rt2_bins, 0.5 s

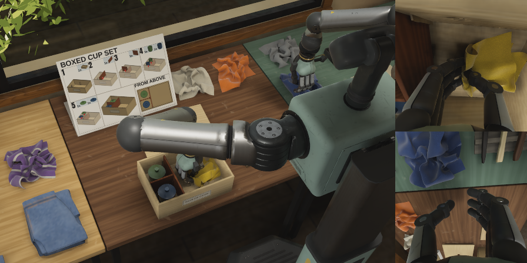R 538 -253 126, 0 0 -100, -100 -1 0, 24, tips 0 -22 145, 23 20 147, 0 20 147, -23 20 147. L 365 301 35, 1 0 -100, 1 -100 0, 0, tips 0 14 145, 23 0 145, 0 -4 148, -23 1 145. Base. Camera -526 773 1554, 55 -30 -78, -42 -90 5

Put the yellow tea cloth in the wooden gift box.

0 128 128 128 128 128 128 205 128 128 128 128 128 128 128 128 128 128 128 128 129 132 128 139 129 128 255 128 128 128 128 128 128 128 128 128 128 128 128 128 128 128
